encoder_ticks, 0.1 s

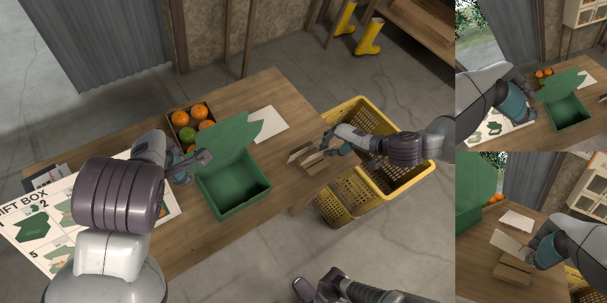R joints 4 74 -31 140 -1 -58 94, 447 -283 99, 22 18 -96, 96 -22 18, 0, tips 21 48 153, 29 65 154, 6 66 154. L joints 57 55 -22 125 74 -89 45, 580 219 402, -15 -32 -94, -98 20 9, 26, tips 21 -34 154, 30 -81 155, 6 -81 154. Torso joints 537. Base. Camera 353 322 910, 34 -35 -87, -66 -75 5
2089,2894,1696,3646,2032,1392,3116,0,21,48,153,29,65,154,6,66,154,2695,2671,1802,3465,2892,1032,2562,26,21,-34,154,30,-81,155,6,-81,154,537,0,0,2048

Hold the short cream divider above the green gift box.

2006,2894,1741,3640,1899,1477,3257,0,23,68,146,29,53,149,6,61,151,2643,2653,1832,3434,2969,1086,2518,26,21,-35,154,30,-81,155,6,-81,154,537,0,0,2048
